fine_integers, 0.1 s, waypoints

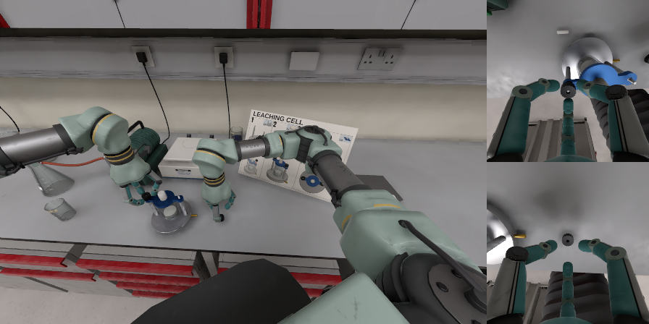R 432 -91 64, 0 0 -100, -80 -60 0, 39, tips 0 -28 147, 24 14 147, -24 14 146. L 534 119 136, 0 0 -100, -3 -100 0, 31, tips 0 24 146, 20 -12 146, -20 -11 146. Base. Head -24 40. Camera 105 -34 552, 70 -31 -65, -41 -91 0
43181,-9084,6427,-28044,14117,-2,3940,0,-2774,14665,2396,1381,14658,-2400,1382,14648,53364,11861,13588,-31400,454,30,3068,0,2381,14590,1962,-1210,14554,-2046,-1085,14589,0,0,0,-4187,6973

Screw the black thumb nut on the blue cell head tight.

43184,-9091,6429,-28043,14112,3,3909,0,-2760,14653,2393,1345,14658,-2329,1390,14634,53334,11810,13416,-30052,-9133,30,3492,0,2513,14643,2135,-1261,14647,-2167,-1230,14648,43,32,9,-4127,6977
